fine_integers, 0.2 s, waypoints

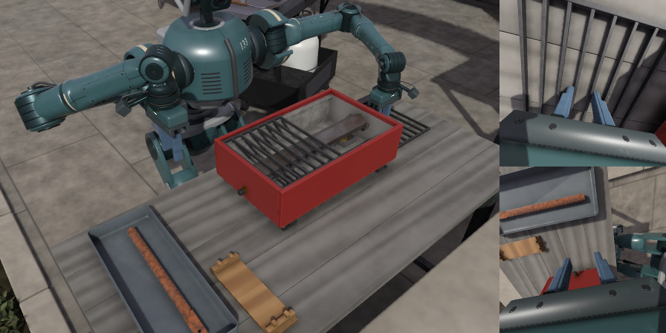R 343 -314 223, 1 1 -100, -100 1 -1, 42. L 376 430 15, -1 0 -100, 0 -100 0, 33. Base. Camera 1074 -653 799, -62 47 -62, 62 79 -2
34269,-31444,22339,-22095,22223,3,4199,37617,42971,1480,31398,-51,-147,3339,0,0,0

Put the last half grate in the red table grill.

34281,-31427,22347,-22096,22222,1,4199,37709,42935,3230,31396,-44,-125,0,0,-1,-2
